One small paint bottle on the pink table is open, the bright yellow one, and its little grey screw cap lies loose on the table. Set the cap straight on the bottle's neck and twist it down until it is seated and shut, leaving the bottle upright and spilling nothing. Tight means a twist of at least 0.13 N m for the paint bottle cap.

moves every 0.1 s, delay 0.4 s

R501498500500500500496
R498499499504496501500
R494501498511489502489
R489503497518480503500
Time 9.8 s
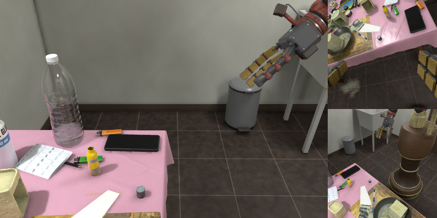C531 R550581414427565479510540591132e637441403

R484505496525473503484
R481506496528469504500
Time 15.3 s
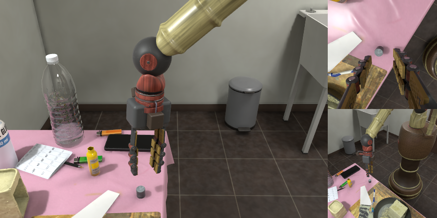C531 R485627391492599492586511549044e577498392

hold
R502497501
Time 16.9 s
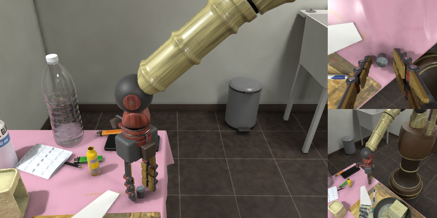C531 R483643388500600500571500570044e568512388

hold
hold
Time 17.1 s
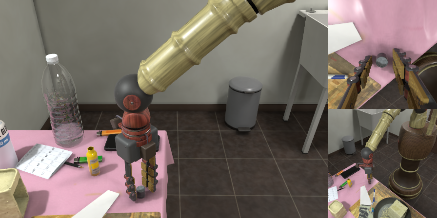C531 R483643388500600500571500570039e568512388

hold
hold
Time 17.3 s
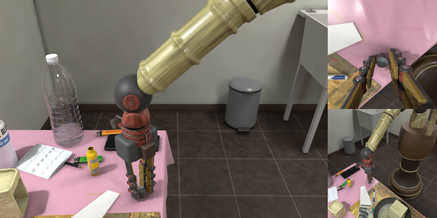C531 R482643388500600500571500570023e568512388

hold
hold
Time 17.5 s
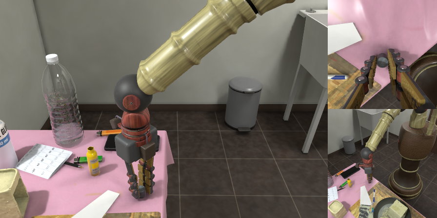C531 R482643388500600500571500570022e568512388

hold
R502497499
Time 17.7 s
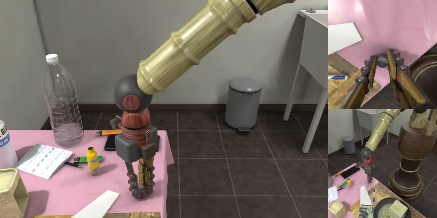C531 R482643388500600500571500570022e568512388

hold
hold
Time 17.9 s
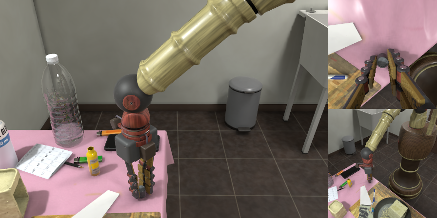C531 R482643388500600500571500570021e568512388

hold
R501488501
R499476501
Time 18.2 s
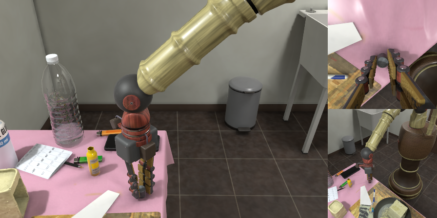C531 R483643388500600500571500570021e568512388

R492464505
R485459509500502500500
R477457513500503500500
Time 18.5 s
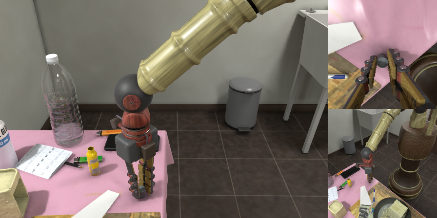C531 R483643388500600500571500570021e568512388

R473458514500503500500
R472461515500503500500
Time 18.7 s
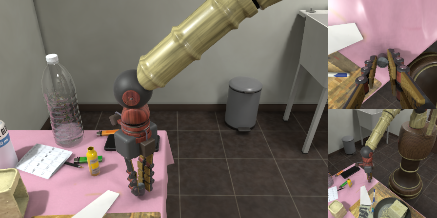C531 R482639388500600500571500570021e569509388

R470464516500503500500
R466474519500503500500
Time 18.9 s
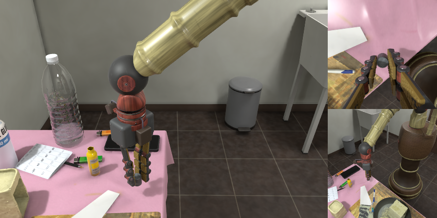C531 R479631390500600500572500570021e569505389

R462486521500504500500
R467496518
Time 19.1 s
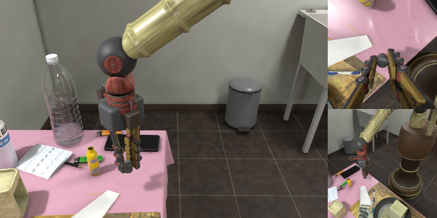C531 R473623392500600500573500568021e567504390

R475500513500502501500
R487502509
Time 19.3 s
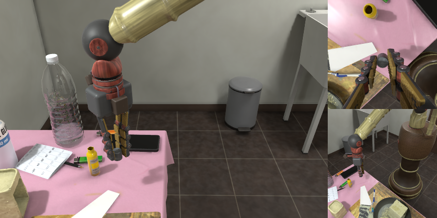C531 R467615396500600500575500567021e564504392

R495504507
R500505504
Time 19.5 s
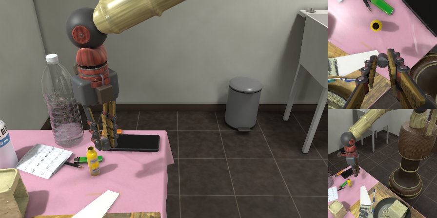C531 R459612400501600500576499565021e559510394

R501505502
R502503500
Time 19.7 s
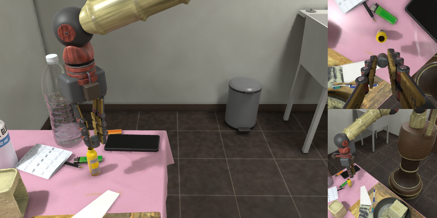C531 R452613403501600499577499564021e555516395

hold
hold
